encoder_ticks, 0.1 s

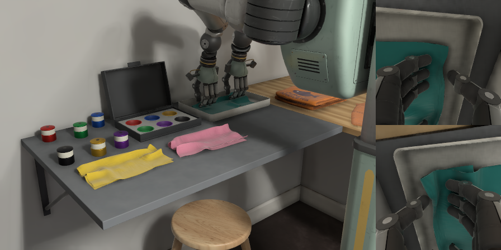R joints 103 27 -124 86 -56 2 -30, 649 -191 34, 21 0 -98, -98 1 -21, 26, tips 0 -22 145, 23 20 147, 0 21 146, -23 20 147. L joints 100 -6 -123 64 -59 11 -16, 650 -39 33, 20 0 -98, 98 0 20, 25, tips 0 22 145, 23 -19 147, 0 -21 146, -23 -21 146. Torso joints 688. Base. Camera -474 875 479, 75 -56 -35, -60 -80 -1
3225,2357,633,3031,1410,2076,1710,26,0,-22,145,23,20,147,0,21,146,-23,20,147,3183,1979,647,2779,1381,2176,1866,25,0,22,145,23,-19,147,0,-21,146,-23,-21,146,688,0,0,2048

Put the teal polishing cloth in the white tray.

3230,2368,634,3055,1424,2037,1719,27,0,-24,145,23,21,147,0,22,146,-23,21,146,3191,1989,650,2808,1391,2134,1882,27,0,24,145,23,-21,147,0,-22,146,-23,-22,146,688,0,0,2048
